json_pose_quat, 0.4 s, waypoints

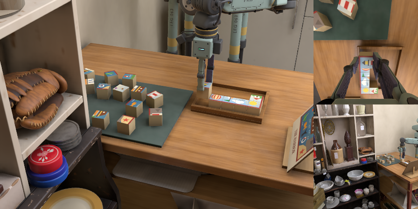R 692 146 92, 0 0 -100, -100 1 0, 37. Base. Camera 1742 383 657, -80 -30 -52, -34 94 -1
{"arm": {"position": [0.692, 0.146, 0.092], "rotation": [0.000, -0.702, 0.712, -0.001], "gripper": 0.037}, "base": [0.000, 0.000, 0.000]}

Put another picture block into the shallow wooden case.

{"arm": {"position": [0.695, 0.147, 0.060], "rotation": [0.001, -0.702, 0.712, -0.002], "gripper": 0.032}}
